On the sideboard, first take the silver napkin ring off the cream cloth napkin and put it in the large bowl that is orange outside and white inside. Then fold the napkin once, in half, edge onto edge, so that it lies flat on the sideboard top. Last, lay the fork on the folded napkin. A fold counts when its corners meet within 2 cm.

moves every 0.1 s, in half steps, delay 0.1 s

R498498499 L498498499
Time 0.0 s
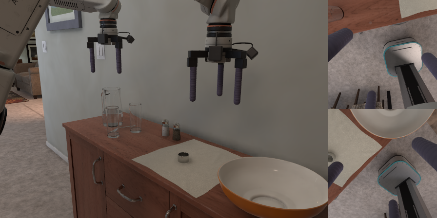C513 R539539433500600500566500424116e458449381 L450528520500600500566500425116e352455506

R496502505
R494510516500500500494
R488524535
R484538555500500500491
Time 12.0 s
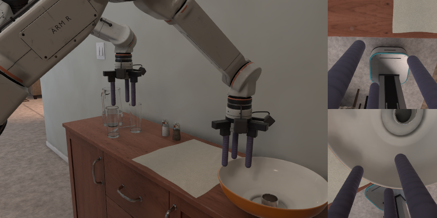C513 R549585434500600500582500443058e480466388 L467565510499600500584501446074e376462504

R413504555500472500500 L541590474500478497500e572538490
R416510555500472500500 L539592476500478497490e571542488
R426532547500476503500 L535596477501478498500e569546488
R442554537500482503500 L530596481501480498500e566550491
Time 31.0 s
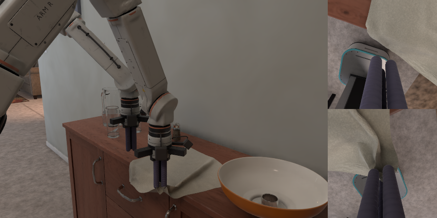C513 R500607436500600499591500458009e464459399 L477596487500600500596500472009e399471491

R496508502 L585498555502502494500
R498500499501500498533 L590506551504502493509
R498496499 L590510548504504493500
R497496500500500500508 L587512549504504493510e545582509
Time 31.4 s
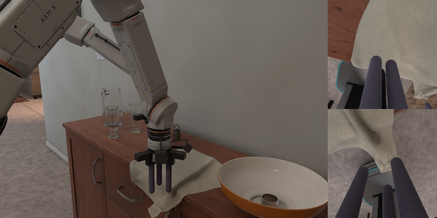C513 R500608436500600500591500458042e465460399 L497597499503600501595498470010e409485493

R497496500 L578512544504504493500
L568510537502502491500
R498496499 L563508531502502491500
R498492499 L552506526504502493500
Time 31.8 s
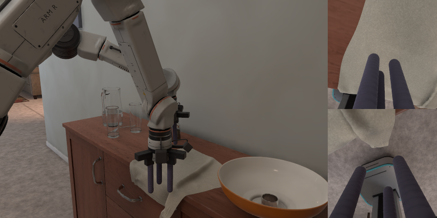C513 R500608436500600500591500458049e465459399 L513599508507600502594494468020e417501493

R500488503 L543504521
R500486503 L538502520503502497500
R500486503 L534504519501502496500
R505480504 L527504515
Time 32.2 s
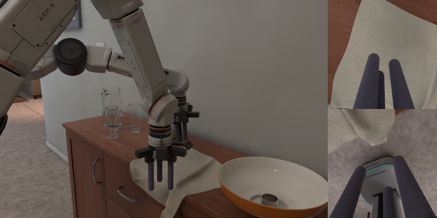C513 R501606437500600500591500458049e464458398 L523601513509600503594492466020e422515489

R509470508 L515500510503500497500
R511466509 L512498505
R509466508500500500494 L509498505
R528468519 L502502501500500497495
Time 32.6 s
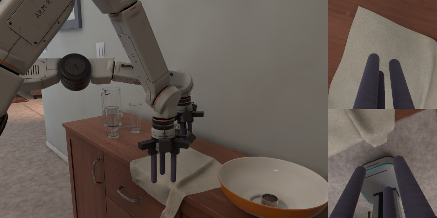C513 R503599438500600500591500458047e462456395 L527601515510599504594492466020e426530483

R554470536500500500489
R570484544500498500500e532534525 Le500510497
R579502547498496499493e544548532
R582512546e552558532
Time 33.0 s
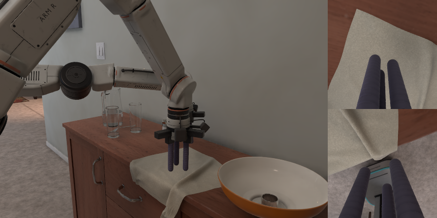C513 R518596447500600500591500459029e468462399 L528602515511599504594491466015e427532482

R583512545501498498493e552562529
R580512545501498498500 Le500510497
R580512545501498498495
R576512544501496498500
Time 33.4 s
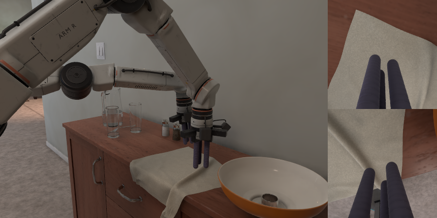C513 R537599457499600500592500461018e479475404 L528602515511599504594491466015e427532482

R567510539
R551506530
R531504519 Le501514496
R515500510
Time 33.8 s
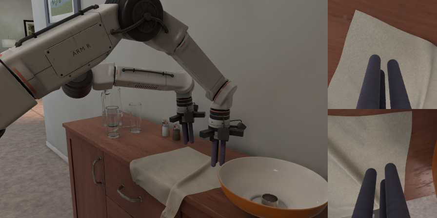C513 R549602464499600500592501462017e485487408 L528601516511599504594491466015e427531482

R503498503501498498497
hold
hold
hold
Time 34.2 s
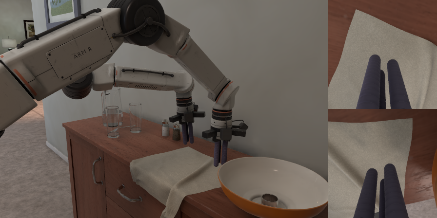C513 R550602464500600500593500463014e486487408 L528601516511599504594491466015e427531482

hold
hold
R497496500
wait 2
R496496502
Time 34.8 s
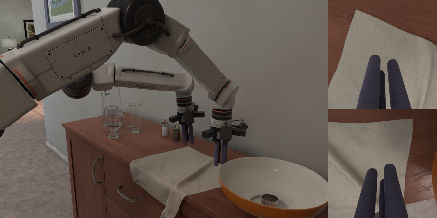C513 R550602465500600500593500463014e485487408 L528601516511599504594491466015e426531482

Le502516494
hold
hold
hold
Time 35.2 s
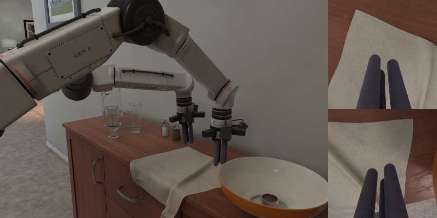C513 R550601465500600500593500463014e485487408 L528601516511599504594491466015e427532482

R509502502 L499500504502502494500e497488513
R522508505500498500500 L508506515505500488500e489474528
R535518509500494500500 L518512526508498481500
R541528511500494500500 L525520526510500477500
